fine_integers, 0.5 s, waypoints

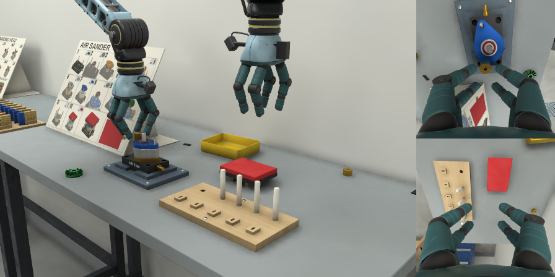R 424 -262 1069, 0 0 -100, 100 5 0, 44, tips 18 -30 131, 19 30 131, -19 31 131, -19 -31 131. L 343 53 973, 1 1 -100, -99 10 0, 30, tips 19 24 131, 19 -23 131, -19 -19 131, -19 19 131. Base. Camera -238 -785 1258, 67 68 -29, 71 -70 -1
42388,-26184,106870,-21678,-22698,-4,4436,1835,-3031,13074,1857,3025,13067,-1857,3091,13094,-1857,-3078,13074,34339,5264,97303,-20984,23255,44,3012,1888,2374,13080,1857,-2257,13110,-1857,-1878,13121,-1857,1908,13088,0,0,0

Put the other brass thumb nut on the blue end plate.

42390,-26131,106905,-21674,-22646,-145,4437,1890,-3089,13087,1857,3102,13075,-1857,3122,13097,-1857,-3106,13077,34339,5264,98903,-21043,23225,-16,2613,1852,2052,13122,1857,-2150,13100,-1857,-2038,13113,-1857,2047,13080,28,-33,-5
